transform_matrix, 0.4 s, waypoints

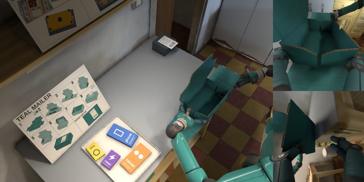R 420 -236 857, 60 76 -25, 1 -32 -95, 65, tips 0 -42 145, 12 40 146, -12 39 146. L 480 91 876, -1 -94 -34, -100 1 0, 126, tips 0 88 137, 12 -84 140, -12 -82 142. Base. Camera 249 835 2008, 40 -45 -80, -76 -65 -1
right matrix: 0.801 0.010 0.598 0.420 -0.565 -0.318 0.762 -0.236 0.197 -0.948 -0.249 0.857; gripper: 0.065; thumb: 0.000 -0.042 0.145; index: 0.012 0.040 0.146; middle: -0.012 0.039 0.146
left matrix: -0.007 -1.000 -0.007 0.480 -0.345 0.009 -0.939 0.091 0.939 -0.004 -0.345 0.876; gripper: 0.126; thumb: 0.000 0.088 0.137; index: 0.012 -0.084 0.140; middle: -0.012 -0.082 0.142
base: 0.000 0.000 0.000

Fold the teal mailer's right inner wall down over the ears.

right matrix: 0.813 0.006 0.582 0.422 -0.535 -0.388 0.750 -0.243 0.231 -0.922 -0.312 0.888; gripper: 0.062; thumb: 0.000 -0.041 0.146; index: 0.012 0.038 0.146; middle: -0.012 0.038 0.146
left matrix: -0.008 -1.000 -0.007 0.481 -0.344 0.009 -0.939 0.091 0.939 -0.005 -0.344 0.876; thumb: 0.000 0.084 0.139; index: 0.012 -0.080 0.142; middle: -0.012 -0.079 0.143
